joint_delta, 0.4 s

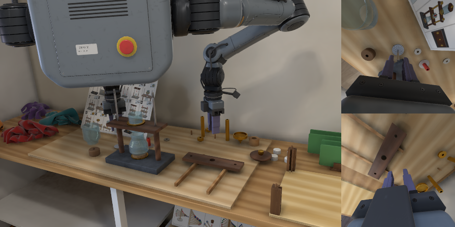R joints 87 64 -122 127 -62 -21 44, 300 -299 141, -1 1 -100, 97 25 -1, 28. L joints 89 17 -125 91 -55 -1 -1, 463 110 110, -1 0 -100, 27 -96 0, 26. Torso joints 591. Base. Camera -848 -170 611, 94 3 -33, 1 -100 -7

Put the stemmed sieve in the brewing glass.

R502501501502498501502500 L468502515478496482479500 T498 B500500500
